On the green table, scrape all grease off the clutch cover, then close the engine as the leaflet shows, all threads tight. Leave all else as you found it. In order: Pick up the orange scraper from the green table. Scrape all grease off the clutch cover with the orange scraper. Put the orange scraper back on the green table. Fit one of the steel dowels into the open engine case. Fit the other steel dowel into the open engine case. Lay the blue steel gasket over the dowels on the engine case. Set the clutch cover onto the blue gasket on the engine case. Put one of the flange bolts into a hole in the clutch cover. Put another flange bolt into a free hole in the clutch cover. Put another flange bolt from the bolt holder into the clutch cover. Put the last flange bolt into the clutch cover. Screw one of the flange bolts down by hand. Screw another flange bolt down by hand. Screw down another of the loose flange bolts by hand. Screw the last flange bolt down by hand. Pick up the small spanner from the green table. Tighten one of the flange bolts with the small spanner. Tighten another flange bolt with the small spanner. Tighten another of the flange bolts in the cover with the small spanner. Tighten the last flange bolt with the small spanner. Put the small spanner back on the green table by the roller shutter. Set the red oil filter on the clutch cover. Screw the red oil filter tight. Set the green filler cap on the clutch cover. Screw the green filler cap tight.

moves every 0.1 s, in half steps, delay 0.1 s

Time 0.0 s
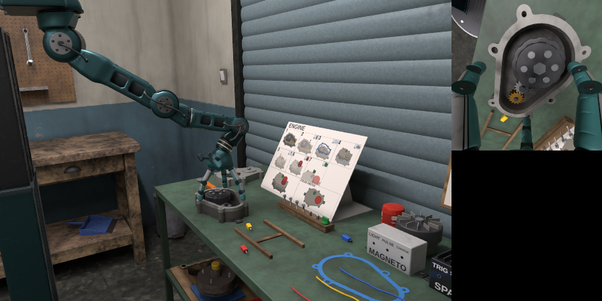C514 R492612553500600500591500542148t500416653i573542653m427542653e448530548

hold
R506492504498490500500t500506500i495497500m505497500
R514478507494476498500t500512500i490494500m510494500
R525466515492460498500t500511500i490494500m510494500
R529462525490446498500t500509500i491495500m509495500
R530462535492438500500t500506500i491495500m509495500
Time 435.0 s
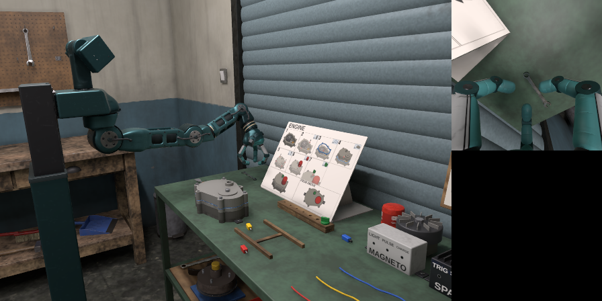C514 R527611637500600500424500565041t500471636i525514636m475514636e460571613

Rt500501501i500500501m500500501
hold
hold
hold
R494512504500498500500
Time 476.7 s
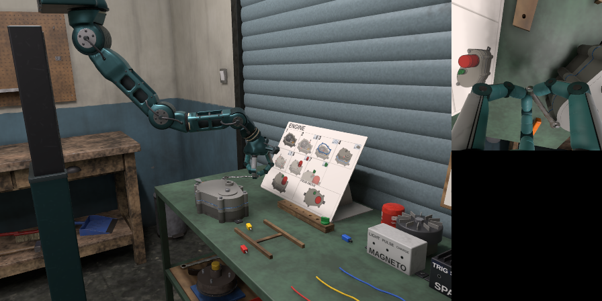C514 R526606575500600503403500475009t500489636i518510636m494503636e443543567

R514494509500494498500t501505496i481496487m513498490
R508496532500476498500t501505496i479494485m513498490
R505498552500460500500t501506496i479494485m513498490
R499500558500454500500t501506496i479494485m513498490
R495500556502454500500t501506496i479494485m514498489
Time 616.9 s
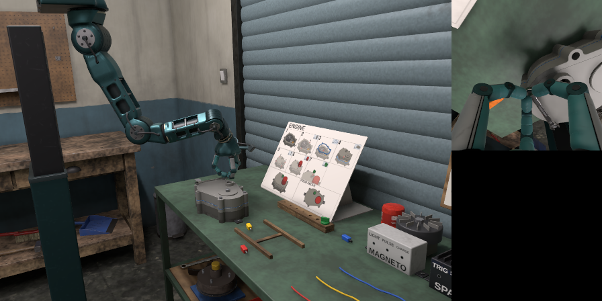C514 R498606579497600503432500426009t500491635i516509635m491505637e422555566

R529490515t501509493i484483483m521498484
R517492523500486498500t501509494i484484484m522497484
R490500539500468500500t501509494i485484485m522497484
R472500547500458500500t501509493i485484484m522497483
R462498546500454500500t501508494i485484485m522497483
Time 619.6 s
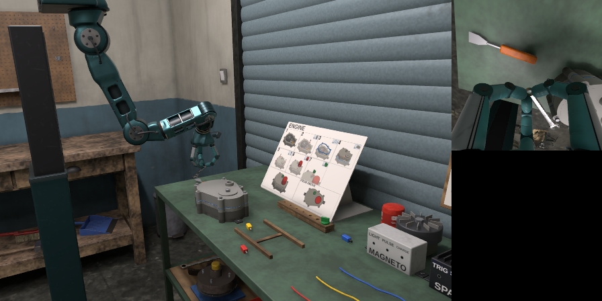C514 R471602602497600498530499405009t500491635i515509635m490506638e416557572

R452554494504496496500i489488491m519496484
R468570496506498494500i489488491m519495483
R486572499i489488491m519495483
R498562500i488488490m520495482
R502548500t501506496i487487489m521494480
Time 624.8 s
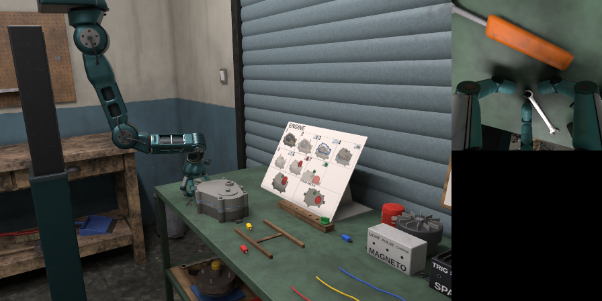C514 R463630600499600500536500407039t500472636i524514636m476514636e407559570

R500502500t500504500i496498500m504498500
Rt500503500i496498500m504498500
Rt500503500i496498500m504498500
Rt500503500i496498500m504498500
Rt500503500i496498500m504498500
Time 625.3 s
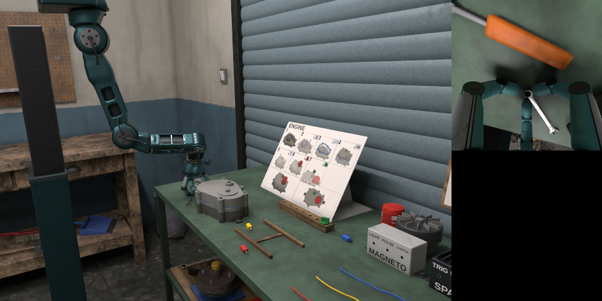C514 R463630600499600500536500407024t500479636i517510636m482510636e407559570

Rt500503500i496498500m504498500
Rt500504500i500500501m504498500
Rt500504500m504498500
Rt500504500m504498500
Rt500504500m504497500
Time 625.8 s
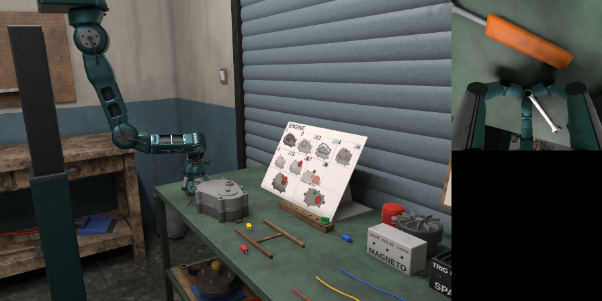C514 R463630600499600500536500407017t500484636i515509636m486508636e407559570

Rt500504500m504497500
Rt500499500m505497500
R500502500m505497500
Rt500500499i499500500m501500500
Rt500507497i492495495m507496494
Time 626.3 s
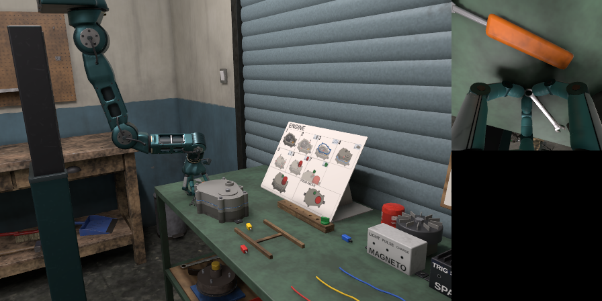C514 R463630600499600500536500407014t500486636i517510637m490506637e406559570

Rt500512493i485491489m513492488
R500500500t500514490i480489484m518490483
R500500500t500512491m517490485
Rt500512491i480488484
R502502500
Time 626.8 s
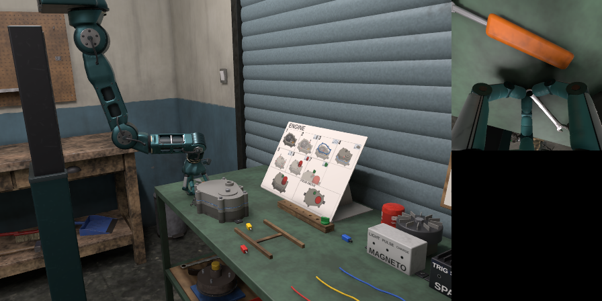C514 R463630600499600500536500407010t500489635i517510636m491505635e406559570

hold
hold
hold
R500482500
R500458500
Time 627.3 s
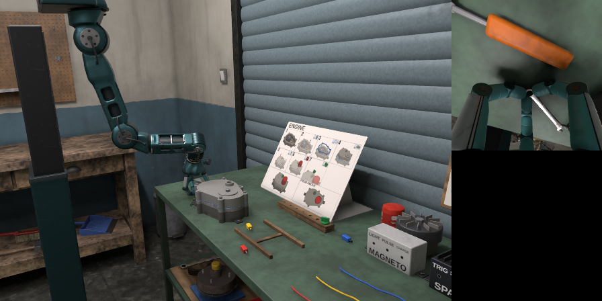C514 R463630600499600500536500407010t500490635i517510636m491505636e407559570

R500430500
R500410500
R506404502498504502500
R516412505498510506500
R539436514502512506500
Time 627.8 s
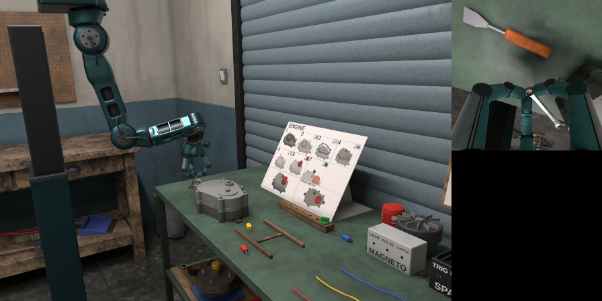C514 R464609601499600500534500406009t500490635i517510637m492505636e406560570

R555462521504512502500i479488483m517492485
R545494518504510502500m517492485
R523518511504506502500m517492485
R506516504m517492485
Rm517492485
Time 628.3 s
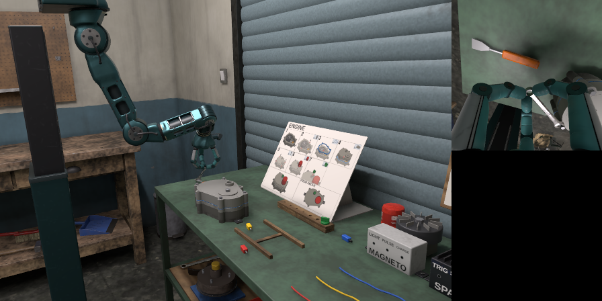C514 R473605605496600503526504404009t500490635i517510637m492505636e416557572

Rm517492485
R500502500m517492485
Rm517492485
Rm517492485
Rm517493485
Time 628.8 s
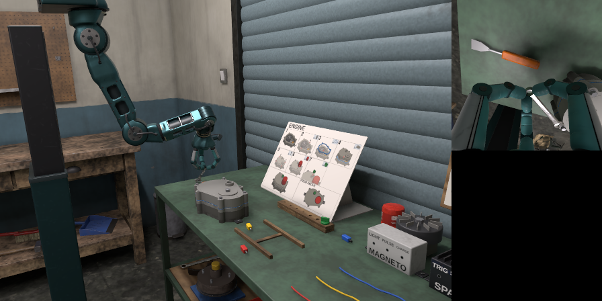C514 R473605605496600504526504404009t500490635i517510637m492505636e416557572

Rm517493485
R498500500m517493485
R490502498496494500500i479489483m517493485
R482504497494490500500i479489482m517493484
R486502499i479489482m517493484
Ri479489483m517493485
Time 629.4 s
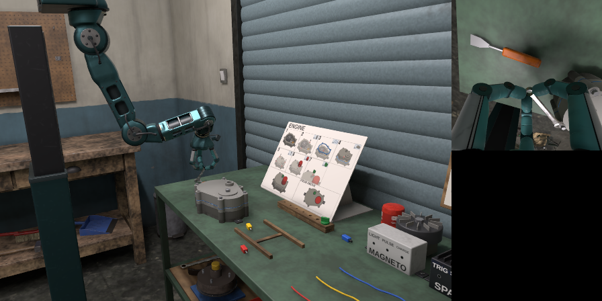C514 R471606604496600501530502404009t500490635i516510637m492505636e414557572

Ri479489483m517493485
Rm517493484
Ri479489482m517493484
R502502498i479489482m518493484
R502502496i479489482m518493484
R502502494i479489482m518494484
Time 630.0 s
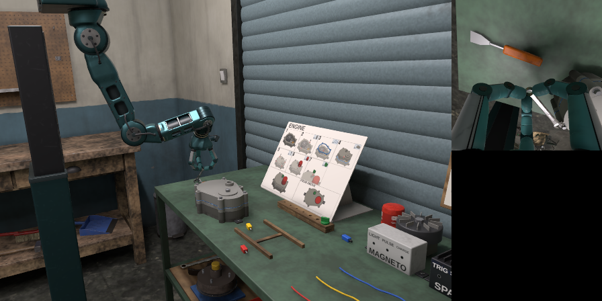C514 R470606604496600501530502405009t500490635i516510636m492505636e414557572

R502500492i479489482m518494484
R502500490i479489482m518494484
R501500488i479489482m518494484
R501500488i478489482m518494484
R502498490i478489482m518494484
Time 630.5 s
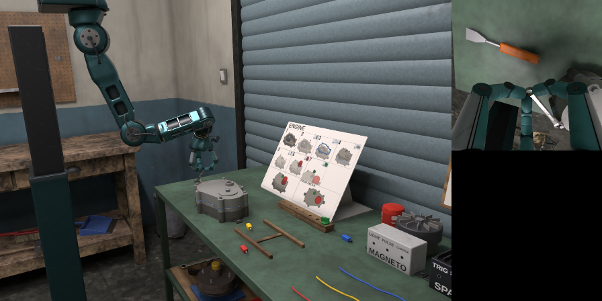C514 R471606601496600501530502405009t500490635i516510636m492505636e414557571

R502498490i478489482m518494484
R502500490i478489482m518494485
Ri478489482m518494485
R500500496i478489482m518494485
Ri478489482m518494485
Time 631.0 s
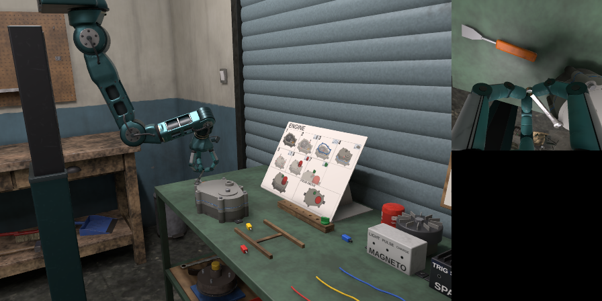C514 R471606599496600501530502405009t500490635i516510637m492505636e414557571

Ri478489482m518494485
Ri478489482m518494485
Ri478489482m518494485
Rt500511492i478489482m518494485
R504500500i478488482m518494485
R510502500i478488482m518494485
R512502499502502500500i478488482m518494485
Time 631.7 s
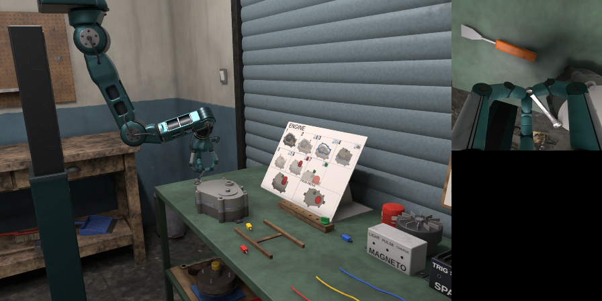C514 R472606599496600501530502405009t500490635i516509637m492505636e414557571

R512502499502506500500i478489482m518494485
R512502499500508500500i478489482m518494485
R514500499500510500500i478488481m518495485
R514500497500510498500i478488481m518495485
R516500497500510498500i478488481m518495485
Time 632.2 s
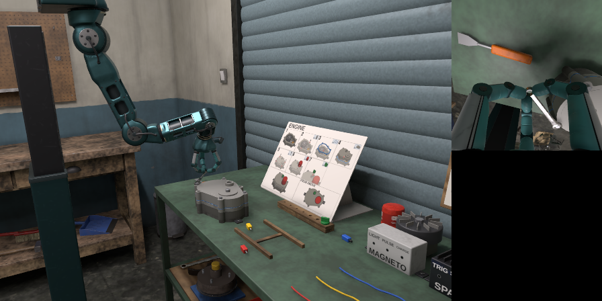C514 R474607599496600502524503403009t500490635i516509637m492505636e416557571

R520500497500512498500i478488481m518495485
R522500495500512498500i478489481m518494485
R524500495500512498500i478489481m519494485
R524500493500512498500i478489481m519494485
R524498493500512498500i478489481m519494485
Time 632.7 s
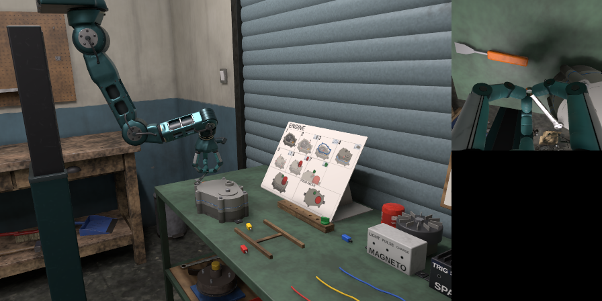C514 R476607598496600502514502401009t500490635i516509637m491505637e417557570

R524498493500512498500i478489481m519494485
R526498493500512498500i478489481m519494485
R526498491500512498500i478489481m519494485
R524498491500510498500i478489480m519494484
R524500491500512498500i478489480m519495484
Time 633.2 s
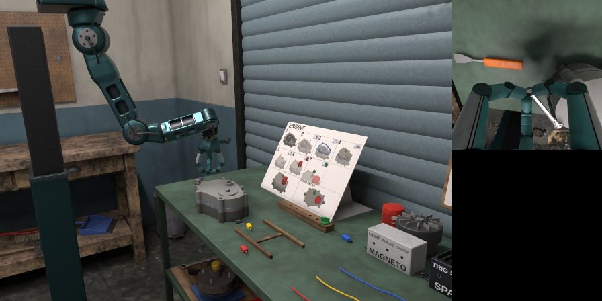C514 R479607597496600502504503400009t500490635i516509637m491505637e418556570

R524500491500512498500i478489480m519495484
R523498489500512498500i478489480m519495484
R523498489500512498500i478489480m519495484
R523500489500512498500i477489480m519495484
R523500489500512498500i477489480m519495484
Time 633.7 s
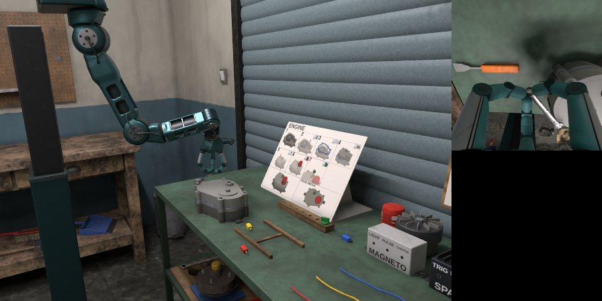C514 R482607596496600503494503400009t500490635i516509637m491505637e419556570

R523498487500512498500i478489480m519495484
R523498487500512496500i478489480m519495484
R523500487498512496500i478489480m519495484
R523498487498510498500i477489480m519495484
R523498485500510498500i477489480m519495484
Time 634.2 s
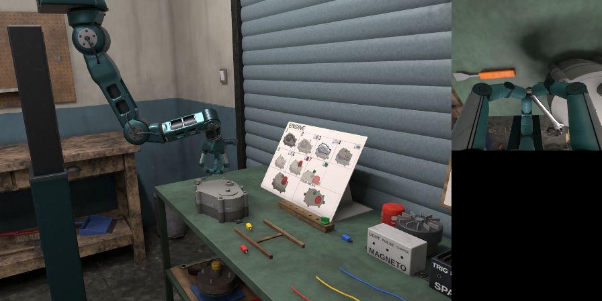C514 R485607595497600503485502401009t500490635i516509637m491505636e419556569

R523498485500512498500i477489480m519495484
R521500485500512498500i478489480m519495484
R523500483500512498500i478489480m519495484
R523498483500512498500i477489480m519495484
R521498483498512498500i478489480m519495484
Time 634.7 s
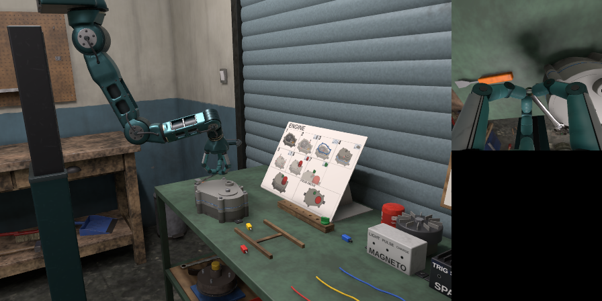C514 R487607593497600504475503403009t500490635i516509637m491505636e419556569

R521498481498512498500i478489480m519495484
R521500481500512498500i478489480m519495484
R521500481500512498500i477489480m519495484
R521498481498512498500i477489480m519495484
R521498479498512498500i478489480m519495484
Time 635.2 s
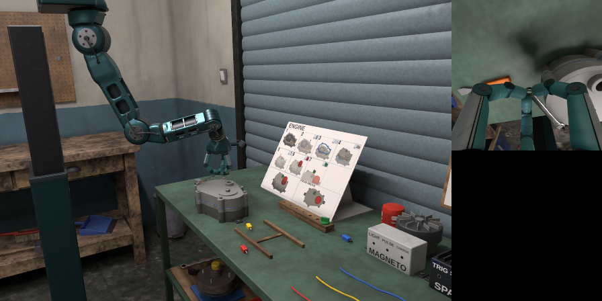C514 R489607591497600504465503406009t500490635i516509637m491505636e420555568

R521498479500512498500i478489480m519495484
R521500477500512498500t500512490i481489484m518490483
R523500475498512496500
R504500496500496500500
R502500496
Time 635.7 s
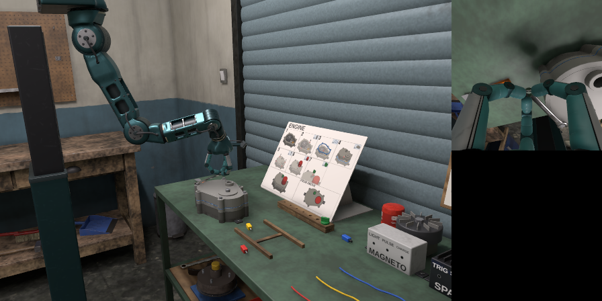C514 R490607591497600504457502410010t500489636i515509636m490506637e420556568

hold
hold
hold
R506500494
R502498496500494498500
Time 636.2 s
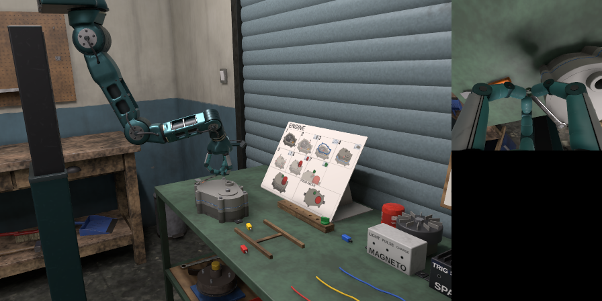C514 R490607591496600504461503408009t500490635i515509637m490506637e420556568

R496494498498486496500
R496494504498484496500
R500496510
R507496516
R513496521
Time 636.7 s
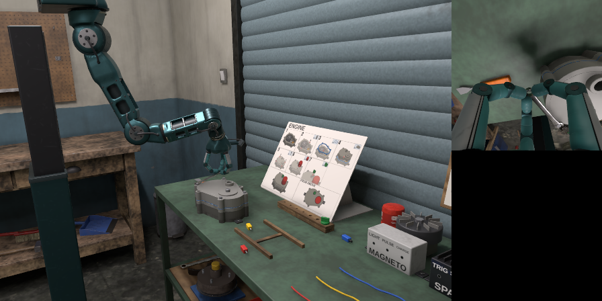C514 R489606592498600503468502405009t500490635i515509637m491505637e419556569

R515496523
R515494523
R507496514
hold
hold
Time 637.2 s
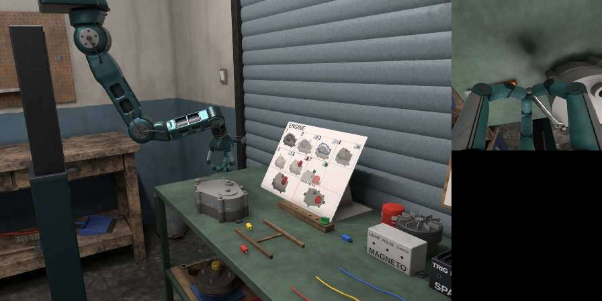C514 R492605597498600503469502405009t500490635i515509637m491505637e422555570

R498498496
hold
R500492500
R498476502500498500500
R484468505498488498500
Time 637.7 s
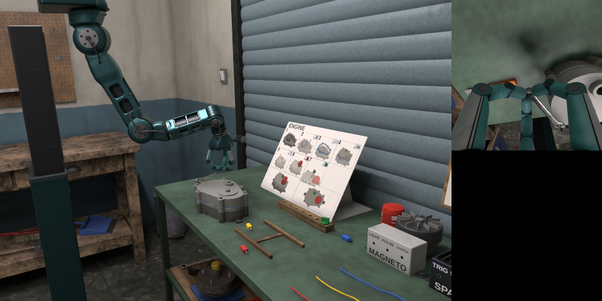C514 R492604596498600503469503405009t500490635i515509637m491505637e422555570

R464472508498476496500
R444484511498466498500
R431496513498464500500
R427510514498464502500
R426520512498464504500
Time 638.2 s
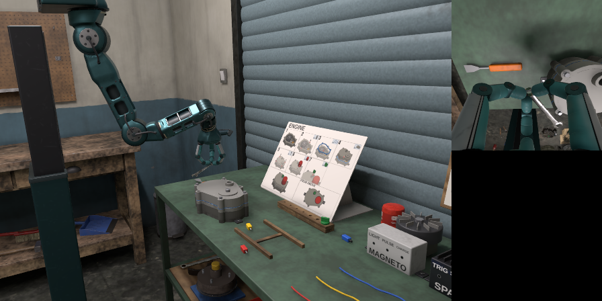C514 R479599599500600501494501400009t500490635i515509637m491505637e416557570

R430532509498464502500
R436548507498464500500
R452564504500472498500t500511491i481489483m518490482
R478576501500486498500
R494574500500494500500
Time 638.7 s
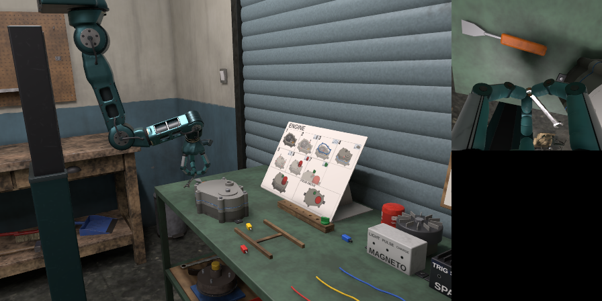C514 R463612601500600500524500403009t500490635i515509637m491505637e404560570

R500560500
R502536498
R500514498
hold
hold
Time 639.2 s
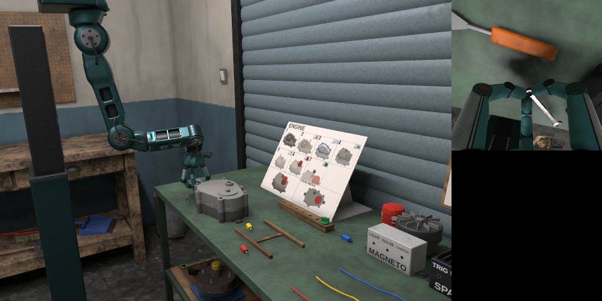C514 R463623601500600500525500403009t500490635i515509637m491505637e403560569

hold
hold
hold
R502498502t500511492m519491482
Rm519491482
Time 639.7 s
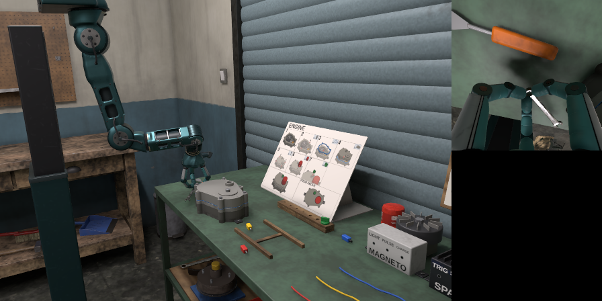C514 R463623601500600500525500403009t500490635i515509637m491505637e403560569

Rm519491482
Rm519491482
Rm519491482
R500502500m519491482
R498514500m519491482
R498524500m519491482
R498528500m519491482
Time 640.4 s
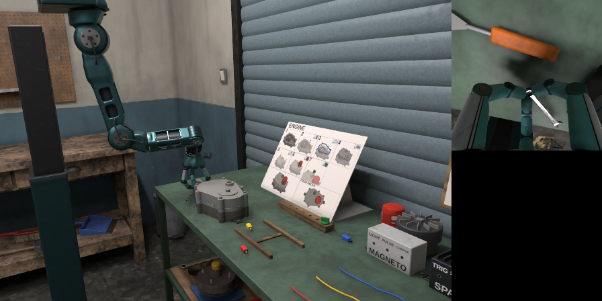C514 R463624601500600500525500403009t500490635i515509637m491505637e403560570

R500526500m519491482
R500522500m519491482
R500514500m519491482
R500506500m519491483
Ri480488483m519491483
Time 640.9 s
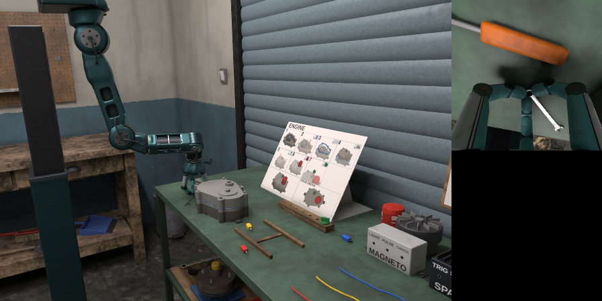C514 R463630601500600500525500403009t500490636i516509637m491505637e404560570

Rm519491483
Rm519491483
R500502502t500508494i484491488m515493488
Rt500503498i494497496m506497496
Rt500499500i500500501m499500500
Rt500498500i501501500
Rt500497500i502501500m498501500
Rt500497500i502501499m497502500
Rt500493500i505503499m493504500
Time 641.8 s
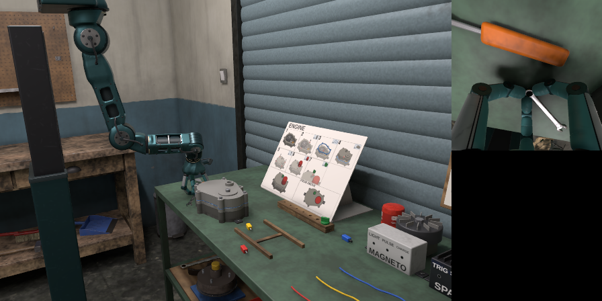C514 R463630601500600500525500403012t500488636i517510637m490506636e404560570

Rt500488501i509505500m487508500
Rt500487501i510506500m487507500
Ri506503500m492505500
Rt500495500i501501500
Ri498499500
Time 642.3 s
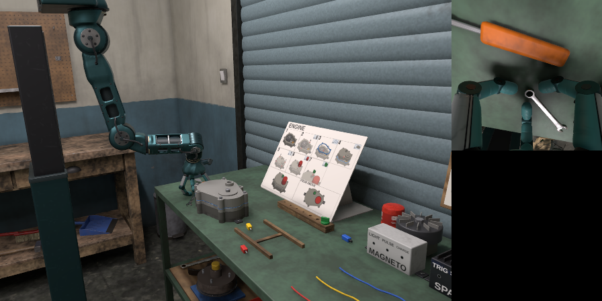C514 R463630601500600500525500403040t500474637i527515637m476514636e404560570

hold
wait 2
R500498500
R500496500
hold
hold
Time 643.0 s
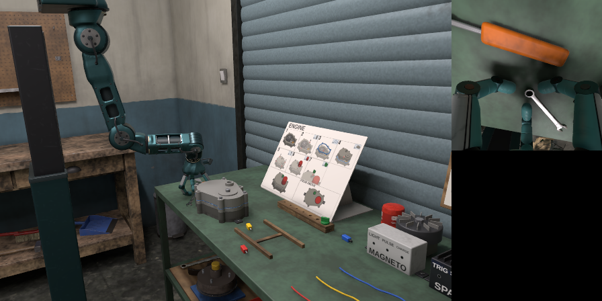C514 R463630601500600500525500403040t500471636i525514636m476514636e404560570

hold
R502500498500490500500
R502500496500480500500
R502504496500482500500
R502508498500490500500
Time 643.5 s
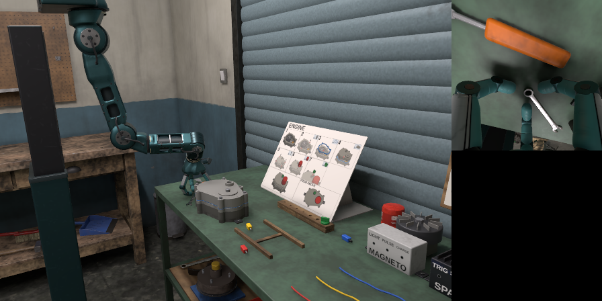C514 R463630601500600500534500406040t500471636i525514636m476514636e405560570

R502506498500496500500
R500504500500498500500
hold
hold
Rt500505500i496498500m504498500
R500502500
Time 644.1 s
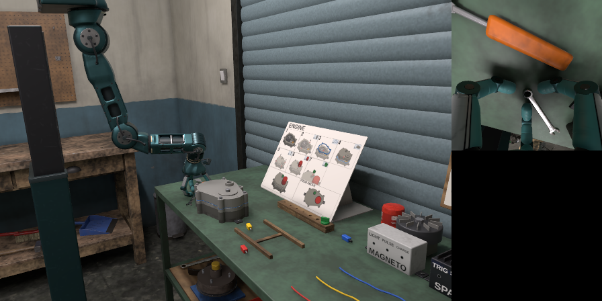C514 R463630600500600500537500407039t500472636i524514636m476514636e406559570

hold
Rt500503501i496498501m504498501
Ri496498501
Rt500503501m504498501
Rt500503500i496498500m504498500
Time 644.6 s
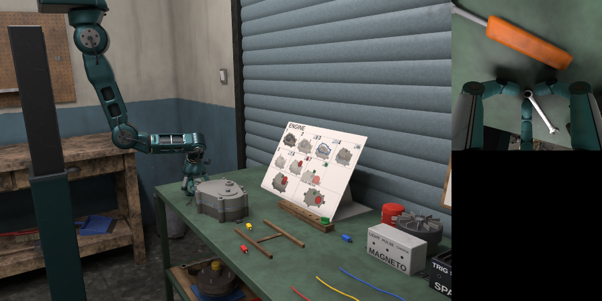C514 R463630601500600500537500407026t500478637i518511637m481511636e406559570

R500500500t500504500i496497500m504497500
Rt500504500i496497500m504498500
Rt500504500i499500500m504498500
Rt500504500i501500500m505497500
R498502500t500504500
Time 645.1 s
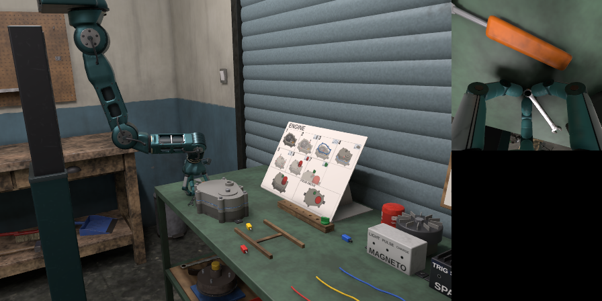C514 R463630600500600500537500407017t500484637i515509637m486508637e406559570

Rt500504500m505497500
Rt500504500m505497500
R502500500t500499499m505497499
Rm505497499
Rt500498500m505497499
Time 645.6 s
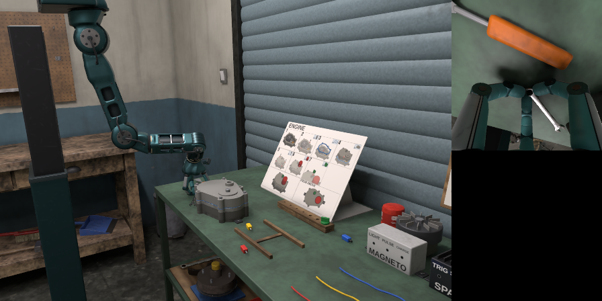C514 R463630600500600500537500407013t500487636i518510637m491505637e406559570

R500502500t500503499i495497497m504498497
Rt500509495i488493491m511494490
Rt500513491i481489485m516491484
R500500500t500512491i480488484m518490483
R500500500t500512491i479488484
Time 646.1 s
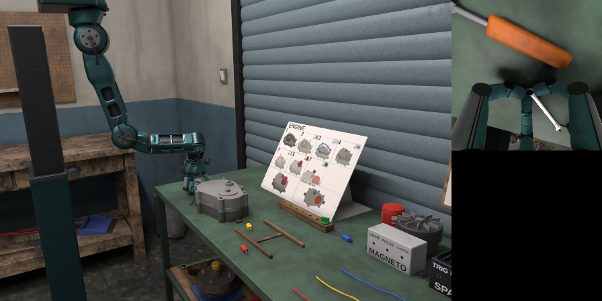C514 R463630600500600500537500407009t500489635i518510637m493504636e406559570

hold
R500502500
hold
hold
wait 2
R500480500
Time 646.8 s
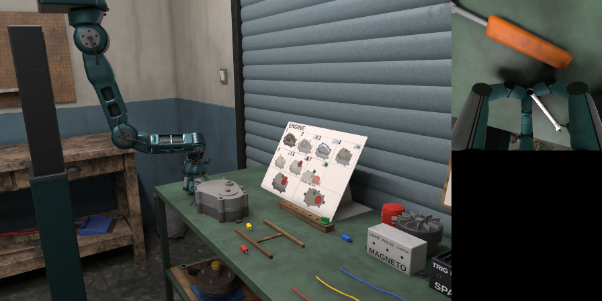C514 R463630600500600500537500407009t500489635i518510637m493504636e406559570

R500454500
R500426500
R502408500
R510408498496494496500
R522420491492490492500
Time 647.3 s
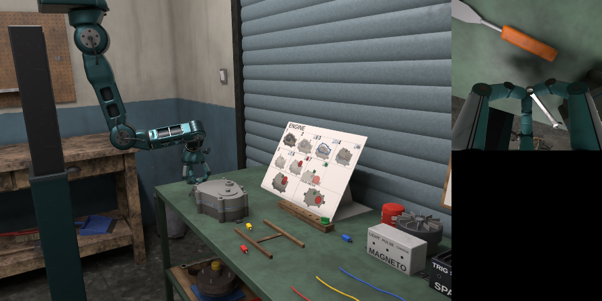C514 R463616600501600500537500407009t500490635i517510637m493504636e405560570

R549446480487484485500
R576470466485482479500
R590488454485478477500t500510493m518490481
R593496443487476477500t500509493m516491484
R587502440487474479500t500510492i479488486
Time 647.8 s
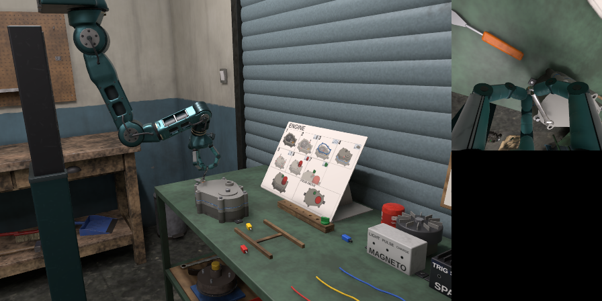C514 R478603593516598491548484414006t500491634i518510636m495503635e414557571

R581502438487472481500i480488487
R573502440487468485500t500510491i481489488
R565500443485468487500
R555500445485468487500
R548500448485466489500
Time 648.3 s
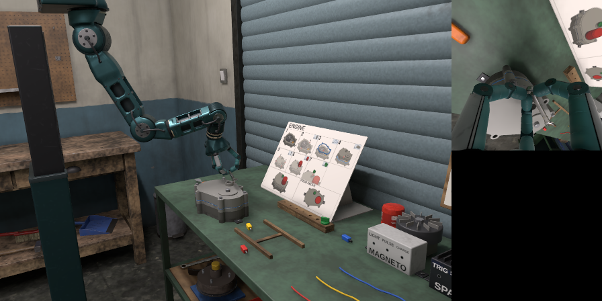C514 R499603577534593487565466432006t500491634i517510635m495503636e426553568

R542498450486466493500
R536498452486466495500
R530498454486466497500t500511491i481489490m515491483
R524498455486466499500
R520498457486464501500
